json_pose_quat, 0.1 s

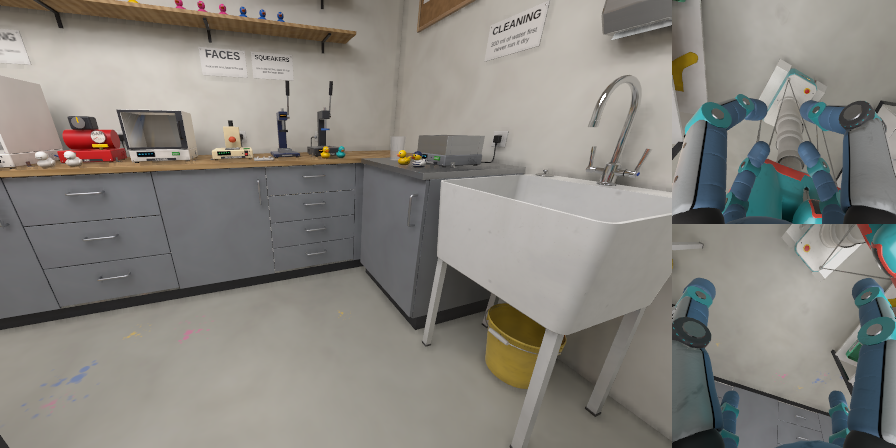R 341 -104 422, 0 0 -100, 0 100 0, 126, tips 0 -73 123, 72 0 123, 0 72 123, -72 0 123. L 401 252 288, -1 1 -100, 96 -27 -2, 40, tips 0 27 123, 27 0 123, 0 -27 123, -27 0 123. Base. Head 0 20. Camera 171 0 171, 94 0 -35, 0 -100 0
{"right": {"position": [0.341, -0.104, 0.422], "rotation": [0.001, -0.001, -1.000, -0.001], "gripper": 0.126, "thumb": [0.000, -0.073, 0.123], "index": [0.072, 0.000, 0.123], "middle": [0.000, 0.072, 0.123], "ring": [-0.072, 0.000, 0.123]}, "left": {"position": [0.401, 0.252, 0.288], "rotation": [0.008, -0.795, -0.606, 0.003], "gripper": 0.040, "thumb": [0.000, 0.027, 0.123], "index": [0.027, 0.000, 0.123], "middle": [0.000, -0.027, 0.123], "ring": [-0.027, 0.000, 0.123]}, "base": [0.000, 0.000, 0.000], "head": [0.001, 0.350]}

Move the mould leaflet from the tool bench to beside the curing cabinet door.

{"right": {"position": [0.340, -0.104, 0.422], "rotation": [0.000, -0.001, -1.000, -0.001]}, "left": {"position": [0.400, 0.252, 0.289], "rotation": [0.008, -0.795, -0.606, 0.002], "ring": [-0.028, 0.000, 0.123]}, "base": [0.009, 0.000, 0.006], "head": [-0.002, 0.350]}
